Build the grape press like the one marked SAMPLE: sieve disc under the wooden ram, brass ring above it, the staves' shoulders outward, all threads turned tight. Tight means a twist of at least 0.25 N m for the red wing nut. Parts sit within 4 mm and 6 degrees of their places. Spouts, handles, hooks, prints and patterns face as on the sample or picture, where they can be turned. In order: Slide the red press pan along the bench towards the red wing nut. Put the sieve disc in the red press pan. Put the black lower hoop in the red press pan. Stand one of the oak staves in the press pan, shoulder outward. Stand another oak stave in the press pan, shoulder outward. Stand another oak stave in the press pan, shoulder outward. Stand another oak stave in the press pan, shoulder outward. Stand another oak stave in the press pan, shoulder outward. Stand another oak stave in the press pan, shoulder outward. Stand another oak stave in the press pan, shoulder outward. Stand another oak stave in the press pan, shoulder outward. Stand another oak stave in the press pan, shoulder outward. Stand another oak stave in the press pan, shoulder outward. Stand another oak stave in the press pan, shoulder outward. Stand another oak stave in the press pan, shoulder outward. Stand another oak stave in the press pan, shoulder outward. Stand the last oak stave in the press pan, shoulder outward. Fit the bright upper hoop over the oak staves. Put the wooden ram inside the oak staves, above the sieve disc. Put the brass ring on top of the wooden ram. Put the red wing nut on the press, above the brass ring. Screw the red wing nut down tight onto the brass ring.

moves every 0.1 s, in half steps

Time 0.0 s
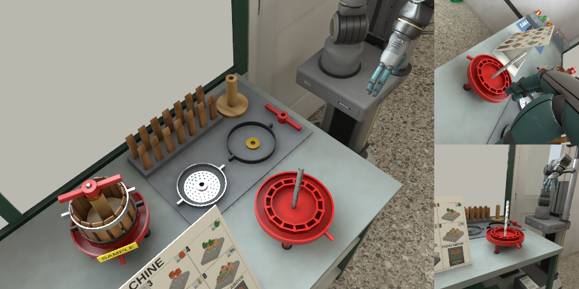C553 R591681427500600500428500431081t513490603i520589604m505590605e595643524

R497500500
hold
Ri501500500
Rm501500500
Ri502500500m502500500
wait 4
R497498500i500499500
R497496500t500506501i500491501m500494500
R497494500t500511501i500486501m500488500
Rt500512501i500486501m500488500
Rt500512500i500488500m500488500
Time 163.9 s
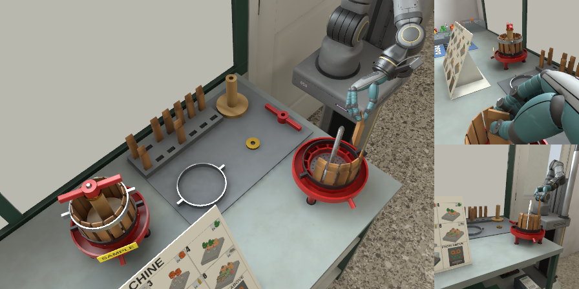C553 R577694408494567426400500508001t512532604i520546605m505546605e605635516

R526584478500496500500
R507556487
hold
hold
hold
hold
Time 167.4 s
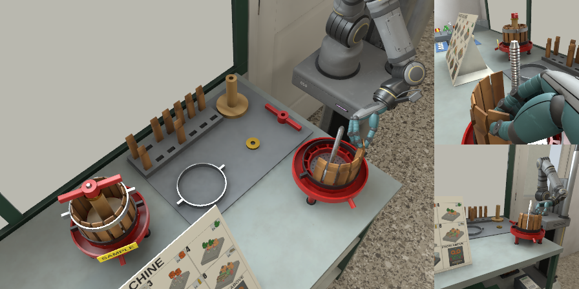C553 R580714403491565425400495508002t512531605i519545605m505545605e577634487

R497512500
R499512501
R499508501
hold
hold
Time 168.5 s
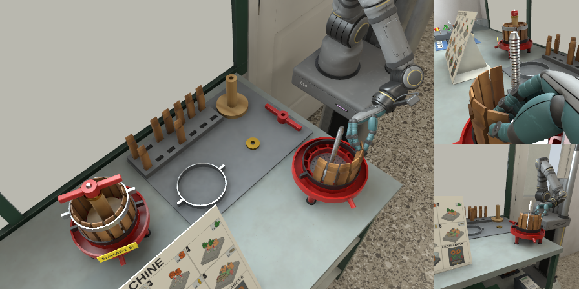C553 R580716403491565425400495508006t512529605i519547605m505547605e575636484

R499496501t500498500i500503500m500503500
R497466500t500493500i500508500m500509500
R496436501t500491500i500511500m500511500
R491428511503502500500e658474621
R490438521503504500500e672494618
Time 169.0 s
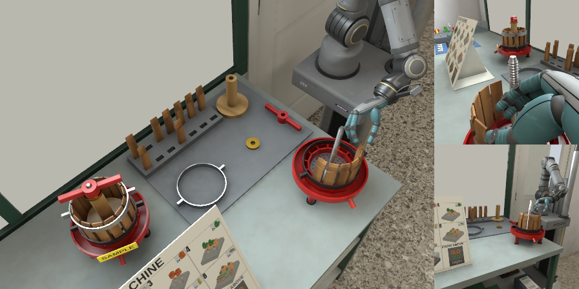C553 R579707404490566426401495509026t512520605i520558605m505558605e587632495

R488446525503506500500t500499500e634512599
R485446525501506499500
R476442533504508499500
R459426555509514497500
R437410579513522496500
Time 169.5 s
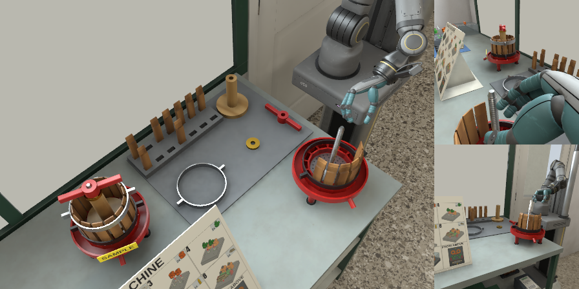C553 R574694412486568428401495515027t512520605i520559605m505559606e606635514

R405418589519526493500
R379444584520530492500
R355482568520528492500e494498503
R340510552517528495500e490488469
R333532539517526495500e476478443
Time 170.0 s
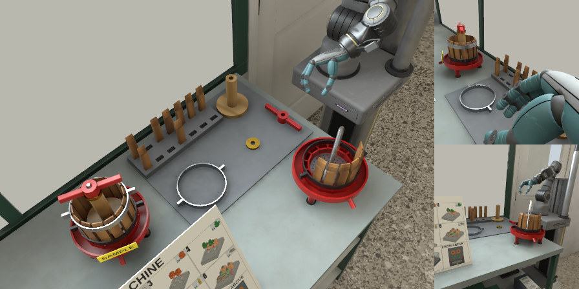C553 R547686428477578441406498534027t512520605i520559605m505559606e606637523

R334544531514524495500e455472424
R334552525514524495500
R334556525513524493500
R334556525514524492500
R334556525514524492500
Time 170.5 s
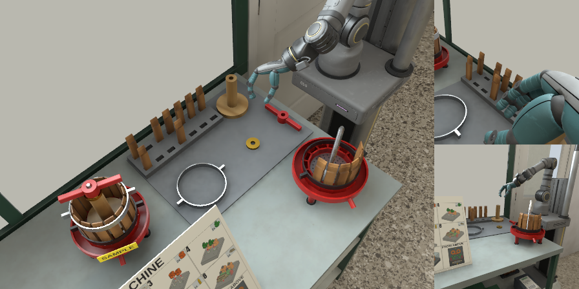C553 R512697433473585454413499549027t512520605i520559605m505559606e592631506

R334556525514524492500
R334556522513524490500
R334556522512524492500
R335558524512524492500
R335560524512524492500
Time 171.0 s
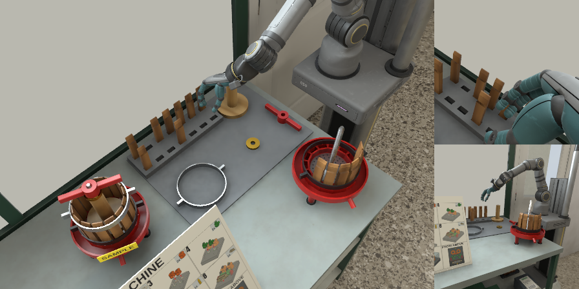C553 R477709438473591468423499563027t512520605i520559605m505559606e566636490

R344564524510522490500
R375570519510522490500
R415572515507518490500
R456552506504512496500
R482528504501506499500
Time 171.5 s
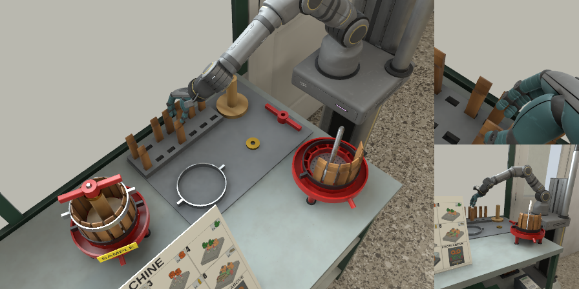C553 R456722441475594477431500573027t512520605i520559605m505559606e545652481

hold
hold
hold
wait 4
R500512500t500505500i500496500m500496500
R500526500t500507500i500495500m500495500
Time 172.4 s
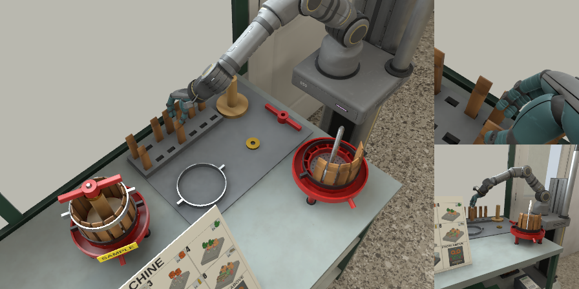C553 R455723441475594477432500573025t512520605i520558605m505559606e545653480

R501538501i500495500m500494500
R500538503500498500500t500506500i500495500m500494500
R499526501t500506500i500495500m500494500
R499514501t500506500i500494500m500494500
R500504500t500506500i500494500m500494500
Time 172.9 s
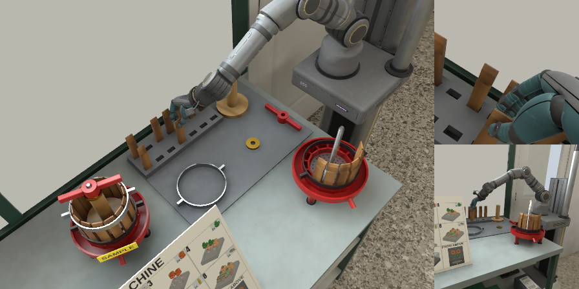C553 R455729441475594477431500573007t512530605i520550606m505549606e543655479

Rt500506500i500494500m500494500
Rt500501499m500499499
Rt501507497i500498498m500498498
Rt501511496i499497498m500496497
Rt502514495i499496498m500494497
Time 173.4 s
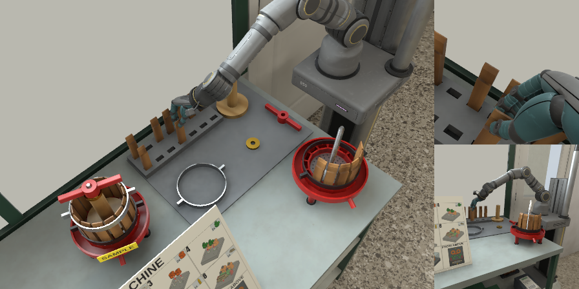C553 R456730441475594477431500573002t513532605i520547605m505547605e544654479

Ri499495498
R500496500t501512496i499494498
R500478500
R500456500500502500500
R501430499
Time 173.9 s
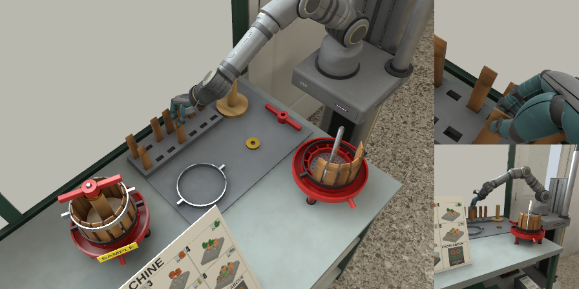C553 R456727441475594477431500573002t513533605i520547605m506547605e544654480

R509414497500500500500
R543418490500488500500
R584430481500476500500
R624450471500464500500
R647462466500458500500
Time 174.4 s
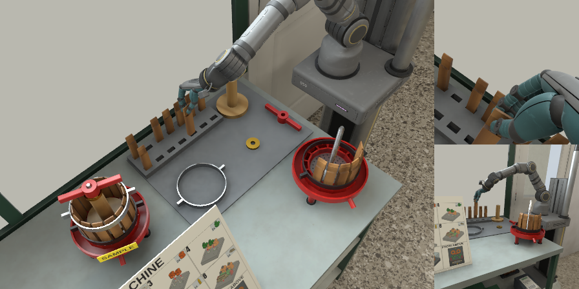C553 R467711438477594474424500565002t513533605i520547605m506547605e555643486

R657470462501454499500
R660474462500454497500
R661474461500454497500
R661474461500454497500
R661474461501452499500
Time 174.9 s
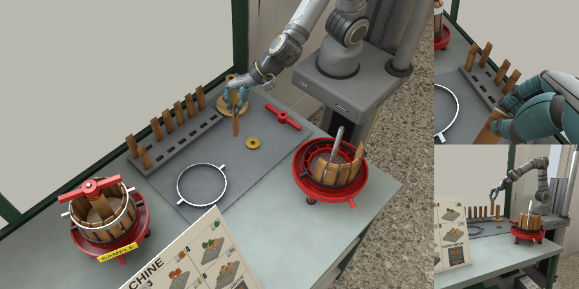C553 R502705430487594468407500536001t513533605i520547605m506547605e578632496

R658474461501452499500
R658474461500452497500
R660474459500454497500
R660472459500454497500
R658472458500454497500
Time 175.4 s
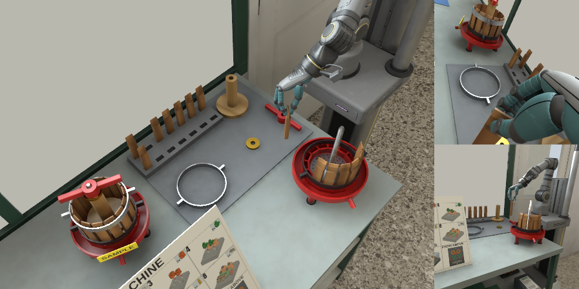C553 R537699422499594466400499502001t513533605i520547605m506547605e596632507

R658472458500452497500
R658476458500452497500e507508543
R648486459500454500500e489502529
R634502461499460499500e478498512
R591532469500472497500
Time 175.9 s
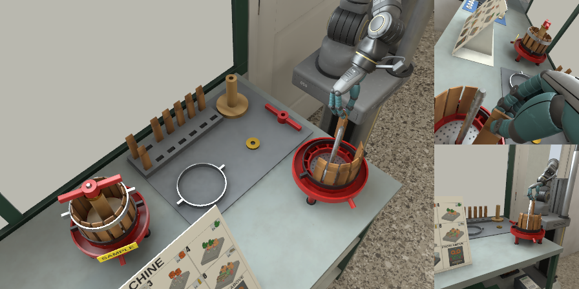C553 R570695414510594467405499469002t513533605i520547605m506547605e598633515

R553552477
R519548488t502512496
hold
hold
hold
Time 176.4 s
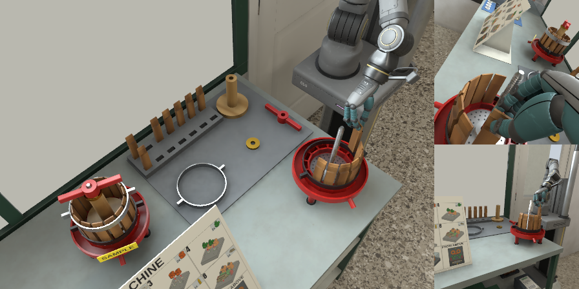C553 R577703411513594468407500463002t513533605i520547605m506547605e596632512

hold
hold
hold
R494498500
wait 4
R501502499498500504500
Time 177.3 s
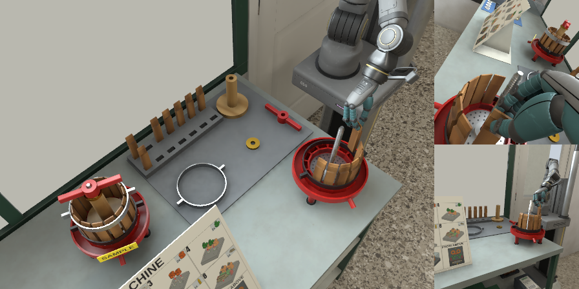C553 R577702411513594468407501463002t513533605i520547605m506547605e596632512

R504504496498500507500
R506512495
R504520496
R501526499
R501526499
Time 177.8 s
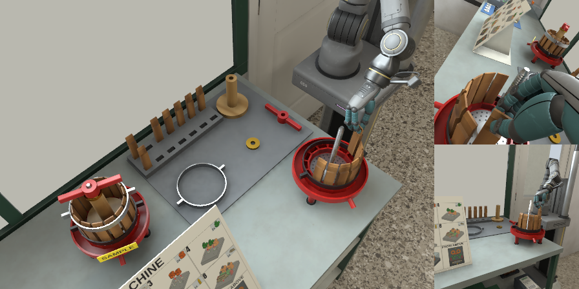C553 R578705410510594468407497463002t513533605i520547605m506547605e596632510

R503524500
R506522500
hold
hold
hold
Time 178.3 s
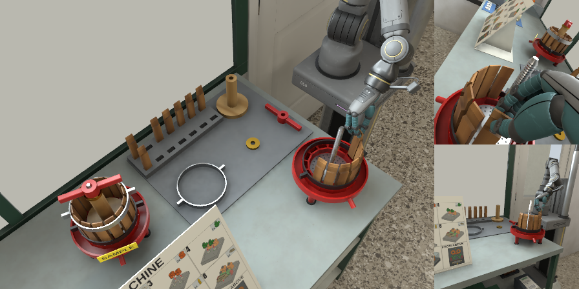C553 R579709410510594468407497463002t513533605i520547605m506547605e595632508

hold
R497502500
R499504501501502499500
R499508501
R499510501
R497512500
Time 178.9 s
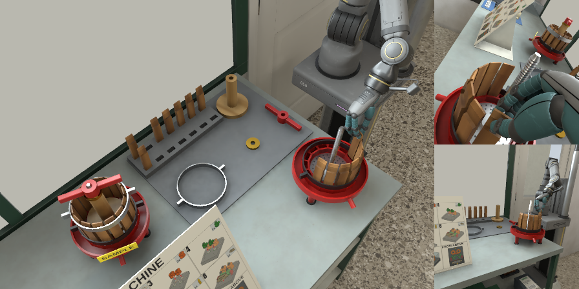C553 R579711410510594468407498464002t513533605i520547605m506547605e595632507

R497514500
R497514500
R497514500
R497512500
R497512500
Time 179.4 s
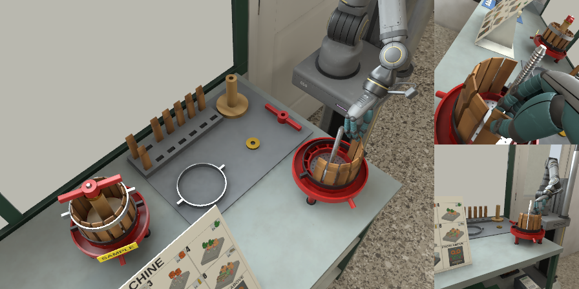C553 R579714410510594468407498464002t513533605i520547605m506547605e594631505

R497510500
Rt503512496
hold
hold
hold
R497500500t501508497i499496498m499496498
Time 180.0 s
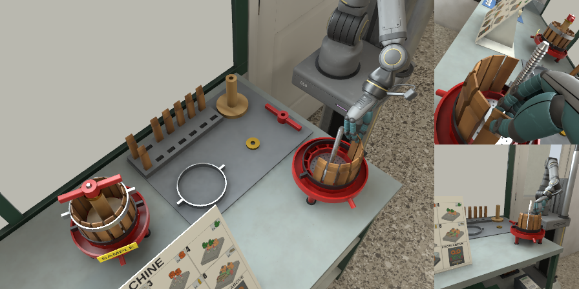C553 R579715410510594468407498464002t514533605i520547605m506547605e593631504

R497502500t500502500i500499500m500499500
Rt500499500i500501500m500501500
R499502501t500499500i500502500m500502500
R499502501t500498500i500502500m500502500
R499496501t500498500i500503500m500503500
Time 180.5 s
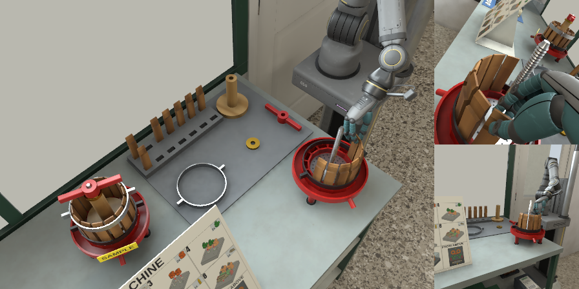C553 R579715410510594468407498464006t513531605i520549605m506549606e593631504

R496466501t500493500i500506500m500506500
R489434503501502501500t500489500i500510500m500510500
R460426516504510502500i500508500
R423444532507522502500t500494499
R380472548510536502500t500498499
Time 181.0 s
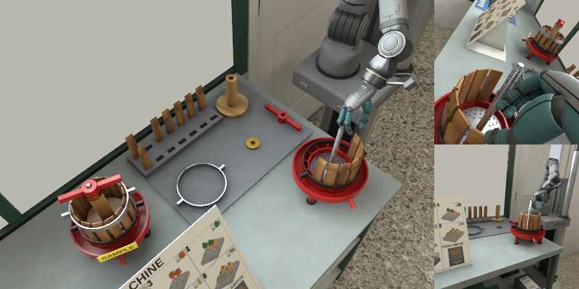C553 R574705413508595470405498469026t513520605i520559606m506559606e596632510

R366492553511544500500
R396502541510534502500
hold
hold
hold
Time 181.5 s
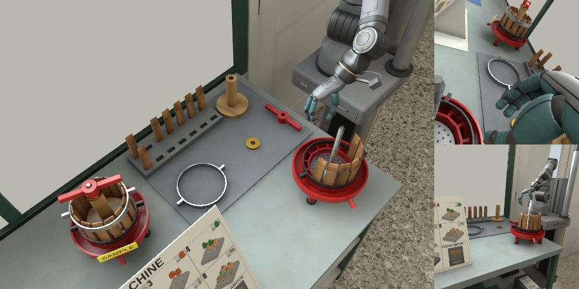C553 R555704420502597474401498488027t513520604i520559606m506560606e595632509

R499500501
R496500501
R483500502500504500500
R452500507500512497500
R405504519503522494500
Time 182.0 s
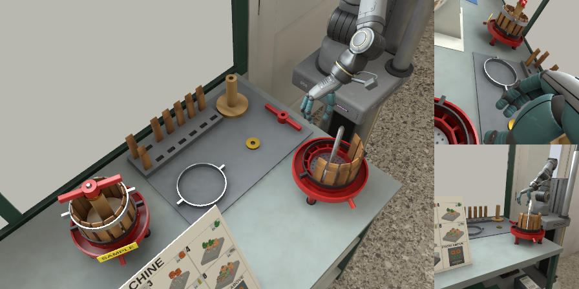C553 R551704420501597474400499492027t513520604i520559606m506560606e595632509

R359510537506532495500
R330518559510538496500
R327522576511540500500
R352522579513534502500
R396516562511524503500
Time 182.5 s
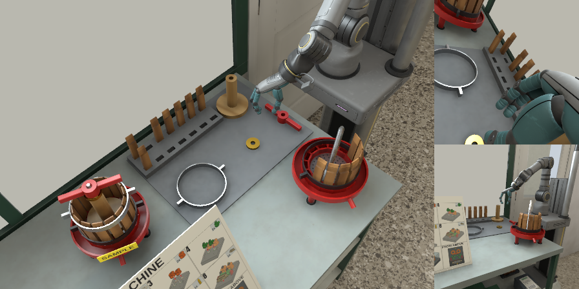C553 R518708433497598481402501518027t513519604i520559606m506560606e586631501

R445508535
R480502514
hold
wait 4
R500500500
hold
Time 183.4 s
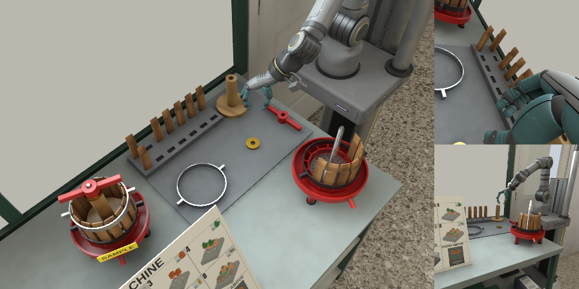C553 R514709436496599484402499521027t513519604i520559606m506560606e584631499

hold
R448508521504516499500
R394514542507530499500
R348520561510542496500
R340520563510542496500
R340520563510542493500
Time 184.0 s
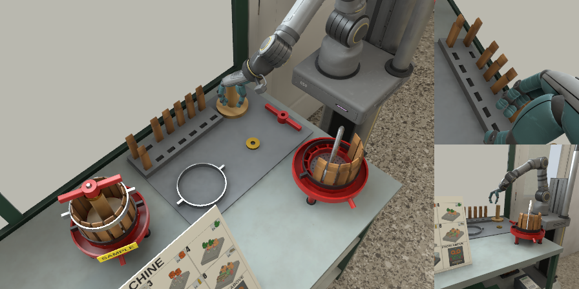C553 R493712444495599490408500540027t513519604i520559606m506560606e572634492

R340520563510542493500
R338522565509542495500
R344526562509540495500
R373540552509538495500
R408550537507534496500
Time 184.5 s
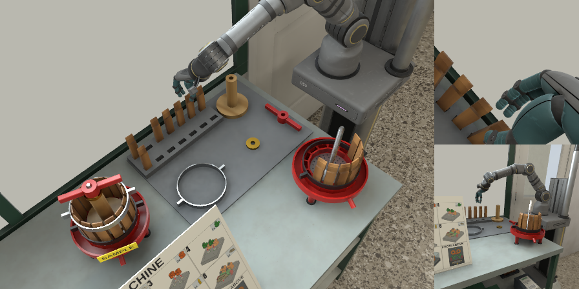C553 R460717457499600498425500566027t513519604i520559606m506560606e547650482

R450542520506522497500
R479522506501512499500
hold
hold
hold
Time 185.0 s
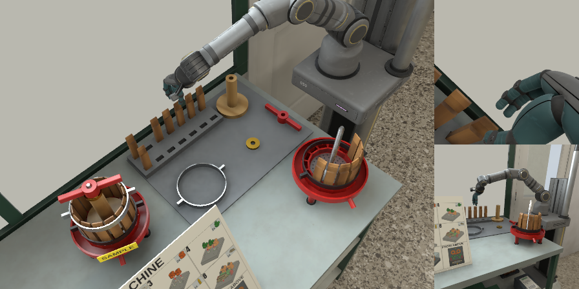C553 R454722460500600500432500574027t513519604i520559606m506560606e540658480

R500512500t500502500i500496500m500496500
R499526499501498501500t500505500i500494500m500494500
R499538499i500494500m500494500
R499538499t500504500i499494499m500494499
R499526501499498501500t500503500i499494499m500494499
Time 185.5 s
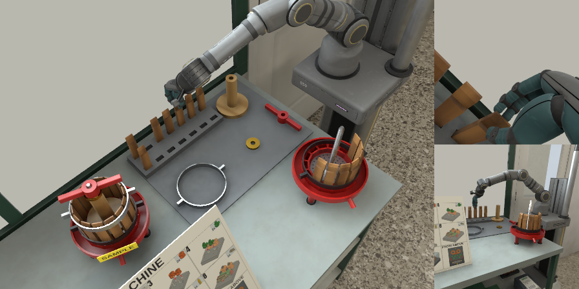C553 R454728459500600500432499573015t513524604i520552605m506552605e539659479

R499514501t500503500i500495500m500494500
Rt499504500i500496500m500495500
Rt499504500i500496500m500495500
Rt500504500i500495500m500495500
Rt500504500i500496500m500495500
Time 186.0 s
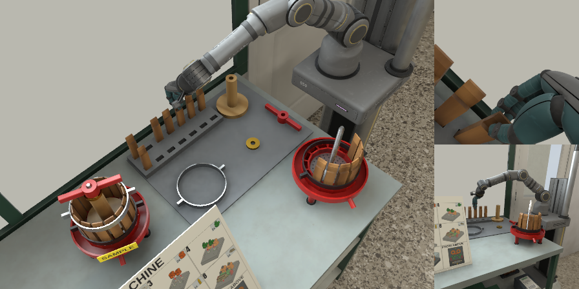C553 R453729460499600500431500572004t513528605i520545606m506545606e539659479

Rt500501500i500498500m500499500
Rt501506498i499499499m499498498
Rt501510496i499498498m499497497
R500496500t501512496i499496498m499495497
R501478501500502500500t501510497
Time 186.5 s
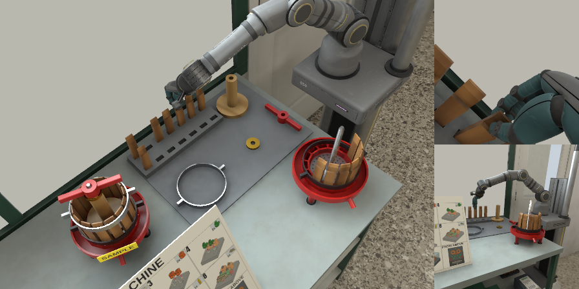C553 R453729460499600500431500572002t513530604i520545605m505544605e539659479

R501456501i499495498
R504430502
R510414499501498499500
R543416484500484500500
R582430470500466500500
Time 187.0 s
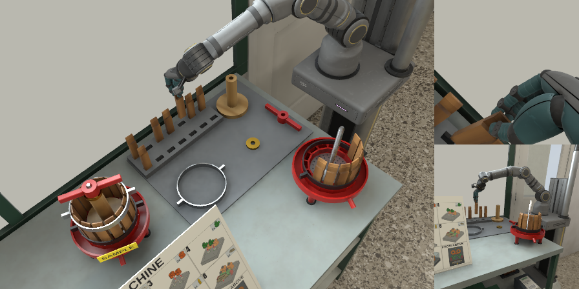C553 R457714458499600500428500570002t513530604i520545605m505544605e543654481

R624450454500450500500
R644462446501442499500
R654470442500438497500
R656474441500436497500
R657474442500436497500
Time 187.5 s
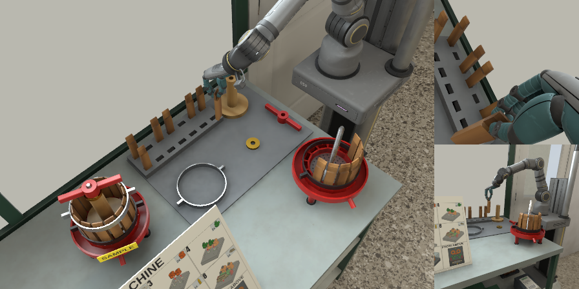C553 R488706447499600500405499533002t513530604i520545605m505544605e567636491

R656474441501436499500
R656474441501438499500
R656474441500438497500
R656474441500438497500
R656472441500436497500
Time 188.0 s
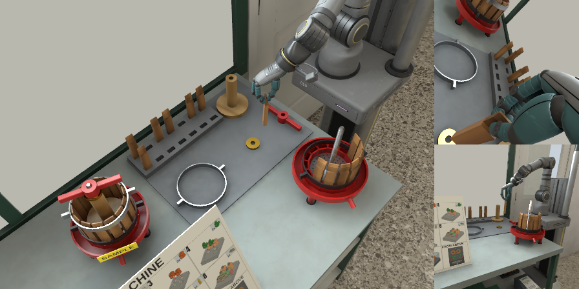C553 R523701435499600500401499486002t513530604i520545605m505544605e589631502

R656472438499434499500
R656472438500436497500
R656472438500436497500
R655474439500436497500t500510497e499504540
R646486442500438497500e485502528
